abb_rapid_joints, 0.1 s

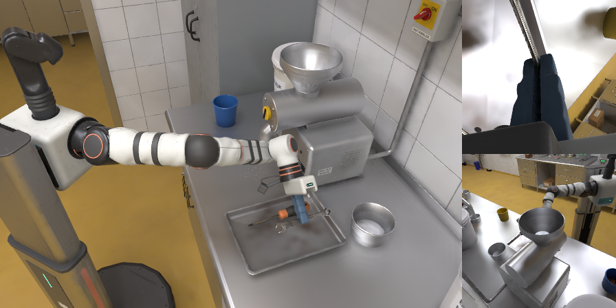R joints -37 104 75 73 -85 40, 243 -671 970, -50 -52 -69, -47 -51 72, 4. Torso joints 763. Camera -430 -805 1787, 67 35 -66, 46 -89 -1
MoveAbsJ [-37.0,104.0,75.3,73.2,-84.6,40.0], vmax, fine, tool0;
g_MoveTo 3.5;
Set_torso [763.1];

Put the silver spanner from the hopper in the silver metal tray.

MoveAbsJ [-33.2,102.5,75.8,70.9,-87.6,38.7], vmax, fine, tool0;
g_MoveTo 0.3;
Set_torso [736.7];
